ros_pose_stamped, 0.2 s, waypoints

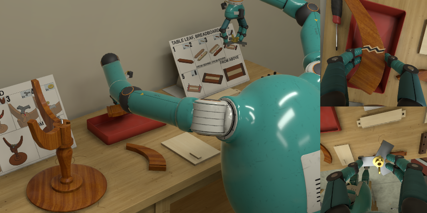R 533 -240 376, 1 1 -100, 2 -100 -1, 53, tips 0 -34 145, 12 37 147, -12 36 147. L 685 172 109, 9 -34 -94, -97 -24 0, 45, tips 0 30 146, 12 -31 146, -12 -34 146. Base. Camera -1028 1123 1122, 74 -49 -46, -54 -84 1
right_pose: {position: {x: 0.5328, y: -0.2398, z: 0.3757}, orientation: {x: -1.000, y: -0.009, z: -0.003, w: 0.003}}
right_gripper: {position: 0.0529}
right_thumb: {thumb_x: 0.0000, thumb_y: -0.0337, thumb_z: 0.1451}
right_index: {index_x: 0.0115, index_y: 0.0369, index_z: 0.1468}
right_middle: {middle_x: -0.0115, middle_y: 0.0357, middle_z: 0.1467}
left_pose: {position: {x: 0.6846, y: 0.1715, z: 0.1090}, orientation: {x: 0.776, y: -0.605, z: 0.142, w: 0.108}}
left_gripper: {position: 0.0454}
left_thumb: {thumb_x: 0.0000, thumb_y: 0.0302, thumb_z: 0.1456}
left_index: {index_x: 0.0115, index_y: -0.0308, index_z: 0.1463}
left_middle: {middle_x: -0.0115, middle_y: -0.0337, middle_z: 0.1458}
base: {forward: 0.0000, left: 0.0000, turn_left: 0.000}

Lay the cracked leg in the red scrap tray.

right_pose: {position: {x: 0.5324, y: -0.2396, z: 0.3763}, orientation: {x: -1.000, y: -0.009, z: -0.003, w: 0.003}}
right_gripper: {position: 0.0381}
right_thumb: {thumb_x: 0.0000, thumb_y: -0.0175, thumb_z: 0.1411}
right_index: {index_x: 0.0115, index_y: 0.0217, index_z: 0.1442}
right_middle: {middle_x: -0.0115, middle_y: 0.0216, middle_z: 0.1441}
left_pose: {position: {x: 0.6829, y: 0.1796, z: 0.1044}, orientation: {x: 0.777, y: -0.608, z: 0.123, w: 0.110}}
left_gripper: {position: 0.0307}
left_thumb: {thumb_x: 0.0000, thumb_y: -0.0017, thumb_z: 0.1327}
left_index: {index_x: 0.0115, index_y: -0.0029, index_z: 0.1373}
left_middle: {middle_x: -0.0115, middle_y: -0.0077, middle_z: 0.1388}
base: {forward: 0.0000, left: 0.0001, turn_left: 0.000}
